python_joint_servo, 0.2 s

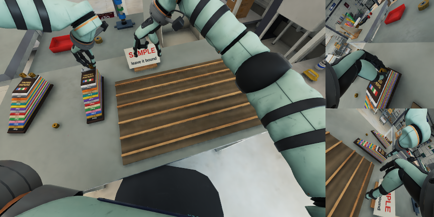R joints 98 11 -39 54 -125 103 107, 545 132 152, 0 0 -100, -16 99 0, 50, tips 13 -3 104, 12 82 105, 5 36 62. L joints 126 74 -123 101 -129 107 -82, 530 385 93, -1 -1 -100, -6 -100 1, 10, tips 13 -28 104, 19 -49 104, 6 -51 105. Torso joints 177. Base. Head 9 49. Camera 178 13 425, 48 10 -87, 15 -99 -3
right.servo_j([1.704, 0.189, -0.683, 0.940, -2.173, 1.790, 1.871])
right.gripper.move(0.050)
right.move_thumb(0.013, -0.003, 0.104)
right.move_index(0.012, 0.082, 0.105)
right.move_middle(0.005, 0.036, 0.062)
left.servo_j([2.197, 1.288, -2.152, 1.764, -2.248, 1.860, -1.430])
left.gripper.move(0.010)
left.move_thumb(0.013, -0.028, 0.104)
left.move_index(0.019, -0.049, 0.104)
left.move_middle(0.006, -0.051, 0.105)
torso.move(0.177)
base.move(0.000, 0.000, 0.000)
head.move(0.151, 0.849)

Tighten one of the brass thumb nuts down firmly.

right.move_thumb(0.012, -0.003, 0.104)
right.move_index(0.012, 0.081, 0.105)
right.move_middle(0.005, 0.037, 0.062)
left.servo_j([2.223, 1.432, -2.156, 1.931, -2.357, 1.624, -1.627])
left.gripper.move(0.000)
left.move_thumb(0.012, -0.042, 0.099)
left.move_index(0.019, -0.045, 0.103)
left.move_middle(0.005, -0.044, 0.102)
